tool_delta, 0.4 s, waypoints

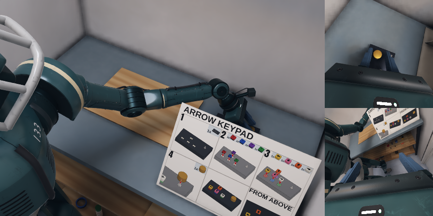R -110 673 142, 20 55 81, 83 35 -43, 110. L 347 997 837, 66 72 -20, -30 1 -95, 36. Base. Camera 1852, 2 73 68, 100 -2 0

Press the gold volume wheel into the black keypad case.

R500500500 L498499504500500500500 B500500500
